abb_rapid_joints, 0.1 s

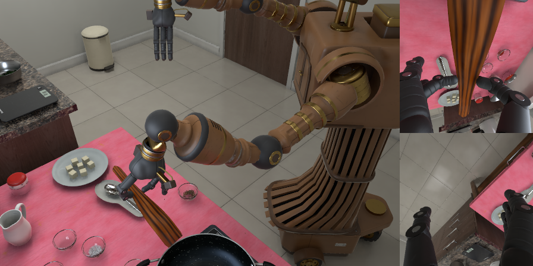R joints 111 -23 5 9 -114 -65, 665 32 363, 0 0 -100, 0 100 0, 126, tips 0 -75 145, 23 74 147, 0 74 147, -23 74 147. L joints 64 37 60 23 -107 -156, 688 588 204, 35 7 -94, 66 69 30, 29, tips 0 25 129, 23 -79 145, 0 -21 130, -23 -78 145. Torso joints 606. Camera 484 1211 921, 4 -78 -63, -100 -5 -1
T_ROB_R: MoveAbsJ [111.0,-22.5,4.8,8.6,-114.1,-65.3], vmax, fine, tool0;
T_ROB_R: g_MoveTo 126.1;
T_ROB_R: Set_thumb [0.0,-75.3,145.1];
T_ROB_R: Set_index [23.0,73.6,146.7];
T_ROB_R: Set_middle [0.0,73.6,146.7];
T_ROB_R: Set_ring [-23.0,73.6,146.7];
T_ROB_L: MoveAbsJ [64.0,36.9,59.8,23.1,-106.5,-155.9], vmax, fine, tool0;
T_ROB_L: g_MoveTo 29.1;
T_ROB_L: Set_thumb [0.0,25.4,129.4];
T_ROB_L: Set_index [23.0,-79.5,144.8];
T_ROB_L: Set_middle [0.0,-21.4,130.5];
T_ROB_L: Set_ring [-23.0,-77.9,145.2];
Set_torso [605.8];

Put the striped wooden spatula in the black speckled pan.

T_ROB_R: MoveAbsJ [109.4,-22.5,7.6,8.1,-115.4,-65.3], vmax, fine, tool0;
T_ROB_L: MoveAbsJ [67.6,39.8,52.3,23.3,-106.7,-157.8], vmax, fine, tool0;
T_ROB_L: g_MoveTo 14.2;
T_ROB_L: Set_thumb [0.0,18.1,126.1];
T_ROB_L: Set_index [23.0,-79.4,144.9];
T_ROB_L: Set_middle [0.0,-7.8,123.7];
T_ROB_L: Set_ring [-23.0,-77.5,145.3];
